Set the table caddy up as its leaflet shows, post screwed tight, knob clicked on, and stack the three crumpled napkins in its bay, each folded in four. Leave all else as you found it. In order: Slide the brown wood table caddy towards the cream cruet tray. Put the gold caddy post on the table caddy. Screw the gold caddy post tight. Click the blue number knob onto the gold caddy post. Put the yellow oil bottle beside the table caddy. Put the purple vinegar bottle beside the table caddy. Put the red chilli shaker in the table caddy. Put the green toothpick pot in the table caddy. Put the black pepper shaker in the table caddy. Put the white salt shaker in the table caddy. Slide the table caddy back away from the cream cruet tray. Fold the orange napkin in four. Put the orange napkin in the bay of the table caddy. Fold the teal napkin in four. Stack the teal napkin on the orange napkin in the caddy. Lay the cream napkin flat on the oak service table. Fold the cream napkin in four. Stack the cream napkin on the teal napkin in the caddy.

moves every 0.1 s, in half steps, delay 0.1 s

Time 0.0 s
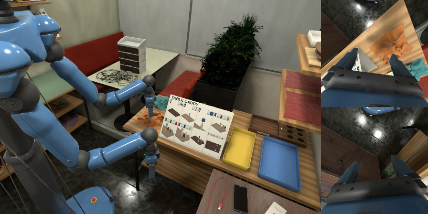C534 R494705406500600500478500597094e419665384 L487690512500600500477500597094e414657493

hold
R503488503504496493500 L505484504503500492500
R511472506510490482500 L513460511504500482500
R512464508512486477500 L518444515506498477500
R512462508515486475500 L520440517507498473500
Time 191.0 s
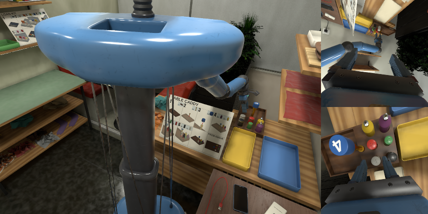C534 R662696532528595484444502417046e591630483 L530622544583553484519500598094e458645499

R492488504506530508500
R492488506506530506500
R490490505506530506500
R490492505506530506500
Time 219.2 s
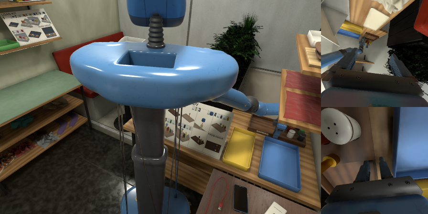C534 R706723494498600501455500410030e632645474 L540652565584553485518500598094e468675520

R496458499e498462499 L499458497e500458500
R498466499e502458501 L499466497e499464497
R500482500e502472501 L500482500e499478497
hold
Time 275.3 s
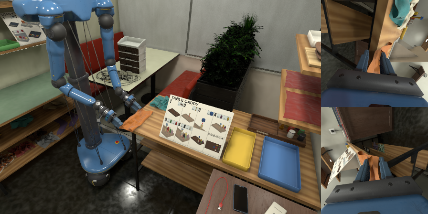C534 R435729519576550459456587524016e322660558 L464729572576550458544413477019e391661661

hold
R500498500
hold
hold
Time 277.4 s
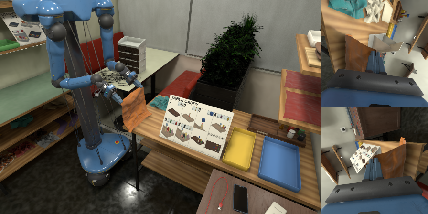C534 R441673515575552459455586525002e322660559 L471673569575552459545414475002e390661662

R488426504499500497500 L487426506499500497500
R487432508499500497500 L487432506499500497500
R492460506 L492458504
R497488501 L497486501
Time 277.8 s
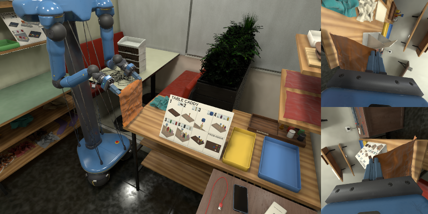C534 R439657516576550459456586524002e324660558 L468657570576550458544414476002e392662660

hold
hold
hold
hold
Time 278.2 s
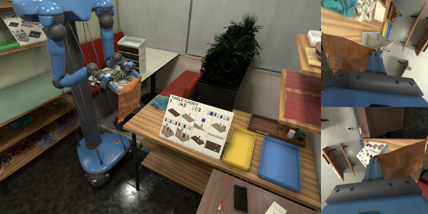C534 R438655517576550459456587524002e324660558 L468655570576550458544413476002e392662659

L502500501
hold
hold
hold
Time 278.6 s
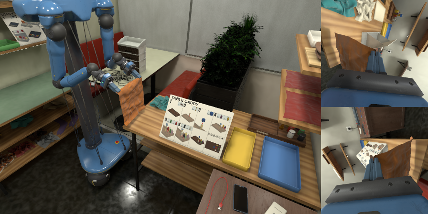C534 R438655517576550459456587524002e324660558 L468656570576550458544413476002e392662659

hold
hold
hold
hold
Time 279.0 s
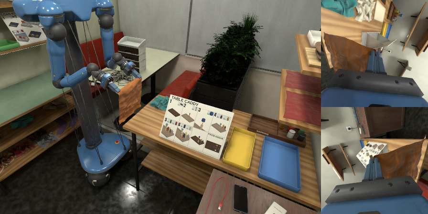C534 R438655517576550459456587524002e324660558 L468656570576550458544413476002e392662659

hold
hold
hold
hold
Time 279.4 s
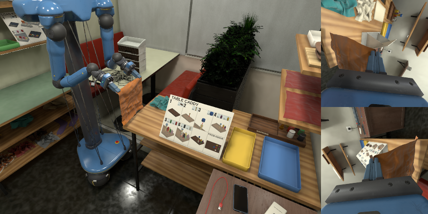C534 R438655517576550459456587524002e324660558 L468656570576550458544413476002e392662659

hold
hold
hold
hold
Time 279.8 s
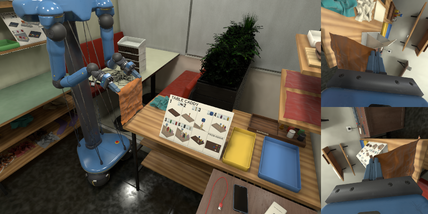C534 R438655517576550459456587524002e324660558 L468656570576550458544413476002e392662659

hold
hold
hold
hold
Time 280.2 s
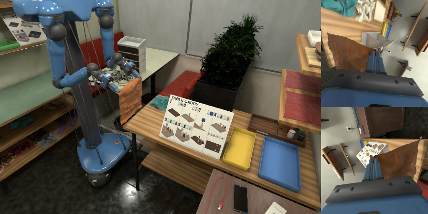C534 R438655517576550459456587524002e324660558 L468656570576550458544413476002e392662659

hold
hold
hold
hold
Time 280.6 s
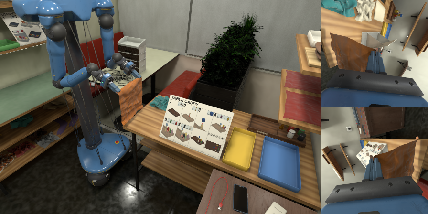C534 R438655517576550459456587524002e324660558 L468656570576550458544413476002e392662659

hold
hold
hold
hold
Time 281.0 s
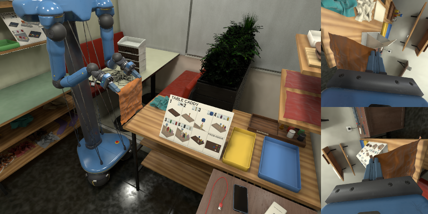C534 R438655517576550459456587524002e324660558 L468656570576550458544413476002e392662659

hold
hold
hold
hold
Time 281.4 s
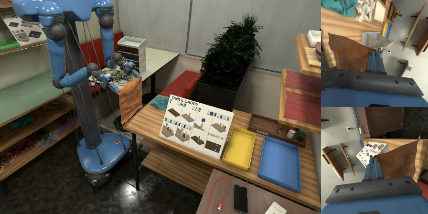C534 R438655517576550459456587524002e324660558 L468656570576550458544413476002e392662659

hold
hold
R480508510501500503500 L480508510499500502500
R459516520503500505500 L459518520503500505500
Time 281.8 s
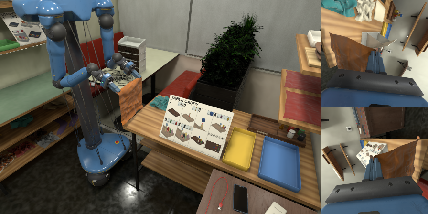C534 R438655517576550459456587524002e324660558 L468656570576550458544413476002e392662659

R454526525503500509500 L452526524506500508500
R457534521508500513500 L457534521508500513500
R467546516513500519500 L469546517510500520500
R480552510513500525500 L480552510514500526500
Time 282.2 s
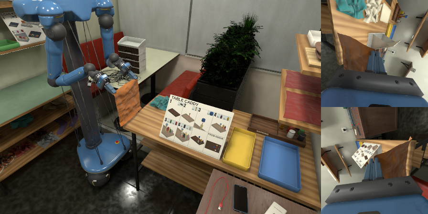C534 R429661521572557461450582527002e315658559 L459661575572556460549417473002e390660666

R494554504515500530500 L492554504518500529500
R505552497519500532500 L505552497517500531500
R516540491517500531500 L516540491517500531500
R523528487516500529500 L523528487517500531500
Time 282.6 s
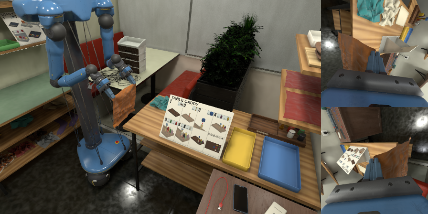C534 R427674522556577469433564537002e326661558 L457674576556576469567435464002e392662657

R531520483514500526500 L532518481514500526500
R539514477513500523500 L539514477512500521500
R544512475509500518500 L544512477509500516500
R546512475506500513500 L546512475506500513500
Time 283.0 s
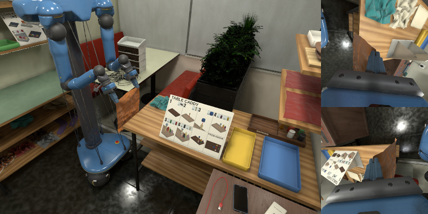C534 R434678519542588477423548542002e342663554 L463678572542587476577452458002e399663645

R544512475505500510500 L544512477505500510500
R542512476506500508500 L544512477506500508500
R542516476504500506500 L544516477504500508500
R542520476503500505500 L542520476503500505500
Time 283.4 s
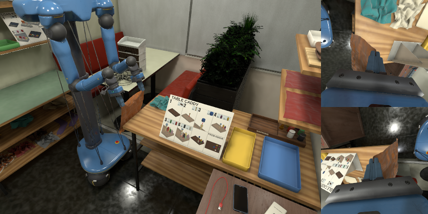C534 R444681513535592481419539544002e356662548 L474681567535592481581460456002e408662634

R541524478 L541526478501500503500
R541528478501500503500 L539528477501500503500
R539530479 L537530479
R537532479501500503500 L537532479502500501500
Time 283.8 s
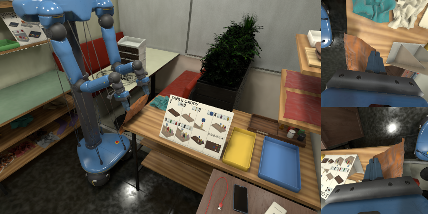C534 R453686508532593483418536545002e365660545 L483687562531593482582464455002e415660628

R536534481 L536532481
R536534481 L536532481499500502500
R534536480 L536536481499500502500
R532538481 L534538482
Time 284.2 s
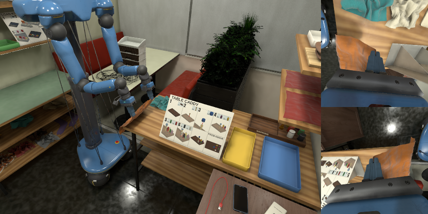C534 R462694503530594483418535545002e372658542 L491694557530594483582465455002e420657624

R532538481 L531540483
R531538483 L531540483
R533538484 L532538481
R534538482 L534538482
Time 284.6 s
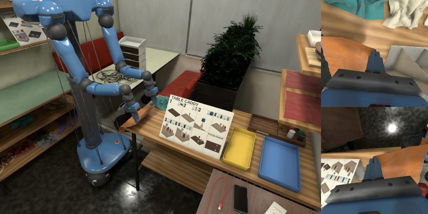C534 R469703499530594483418535545002e378656539 L499703553530594483582466455002e425655619

R534536480 L536536481
R536534481 L537532479
R539530479 L539530479
R536528481 L536528481
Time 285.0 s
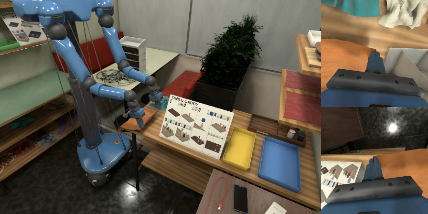C534 R477712495530594483418535545002e386651536 L507712549530594483582466455002e432650614

R523516489 L521516488
hold
hold
L497496501
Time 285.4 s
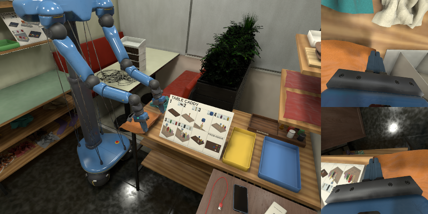C534 R483716492530594483418535545002e392647533 L512716546530594483582466455002e437646610

hold
hold
hold
hold
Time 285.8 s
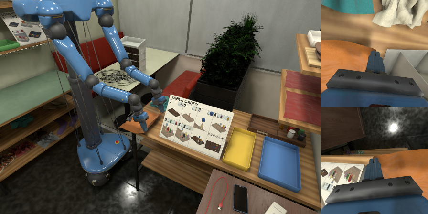C534 R482715492531594483418535545002e392647533 L512716546530594483582465455002e437646610

hold
R505500497 L505500497
R513502494 L513502494
R516504491 L517504493
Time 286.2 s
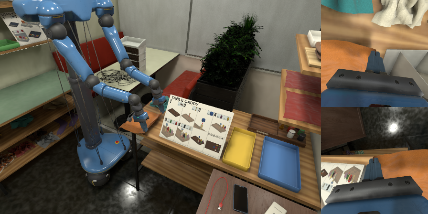C534 R483716492531594483418535545002e392647532 L512716546530594483582465455002e437645609

R516504491 L515504492
R510502495 L510502495
hold
hold
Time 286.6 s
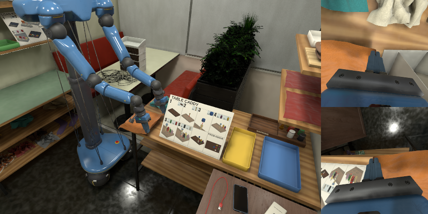C534 R486717490530594483418535545002e396643531 L516717544530594483582465455002e441642607

hold
hold
hold
hold
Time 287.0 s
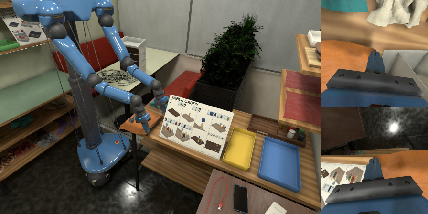C534 R486716490531594483418535545002e396644531 L515716544530594483582465455002e441642607

hold
R485484508 L485484508
R469468517 L467468516
R461462523 L459464522
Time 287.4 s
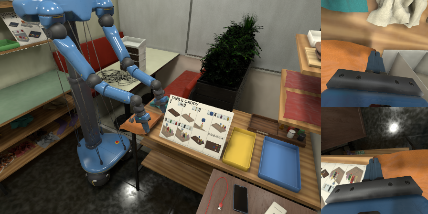C534 R485715491530594483418535545002e394645532 L515715545530594483582465455002e439644608

R458464524 L459466522
R459470522 L459470522
R461476523 L459476522
R461480523500500500500 L459478522500500500500
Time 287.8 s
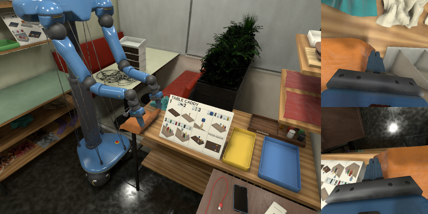C534 R475707496531594483418535545002e382653537 L504707550531594483582465455002e428652617

R459480522 L459480522499500497500
R456480523499500497500 L456482523
R456484525 L456484525499500497500
R456492525497500495500 L456490525496500492500
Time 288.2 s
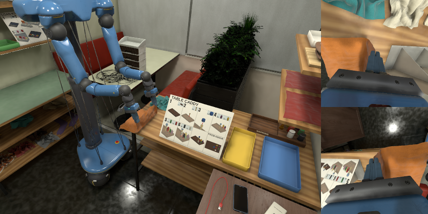C534 R467703501532593483418536544002e374657541 L496703554532593482582464455002e422656622

R456498523495500490500 L456498525495500490500
R458508524492502485500 L458508524494500487500
R461516523491502484500 L461516523492500485500
R461520521491500484500 L461522521491500484500
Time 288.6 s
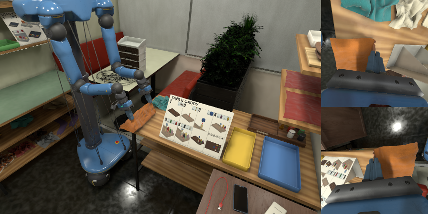C534 R456703507540589478422546543002e356662548 L485703560540589478578455457002e408662634

R463524521491500484500 L462524519489500484500
R464526519489500482500 L464526519489500482500
R466526520490498480500 L466526520490500480500
R466528518488500479500 L468528519488500479500
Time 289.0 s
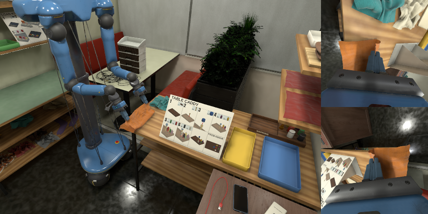C534 R449708511550582472428557540002e344663553 L478708564550582472572443461002e400663644

R469532517488500479500 L469532517488500479500
R471534516489500477500 L471534516488500479500
R474536514487500477500 L474536514488500479500
R475538513486500478500 L476538515487500477500
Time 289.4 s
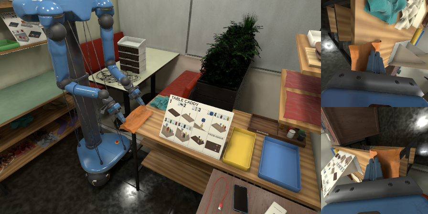C534 R442715514562571466438571534002e330662557 L471715568562571466562429466002e393662655

R477538511488500479500 L477538513487500477500
R482532511490500480500 L480534510489500482500
R485528508491500482500 L485530508491500484500
R487526508492500485500 L489524507492500487500
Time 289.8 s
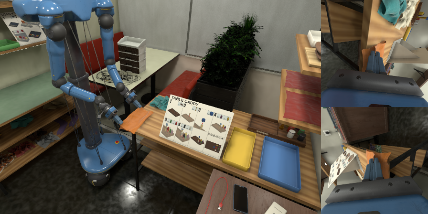C534 R437723517572556460451583527002e322660558 L466723571572556460549417473002e391661661

R494514506 L494514504494500492500
R499504502499500497500
L500498500
hold
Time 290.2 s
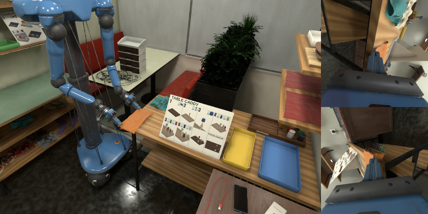C534 R435726518576550458456587524002e321660558 L464727572576550458544413477002e391661662

hold
R500496500500500500514 L500498500500500500514
R501494498 L502496501
R501494498 L502494501
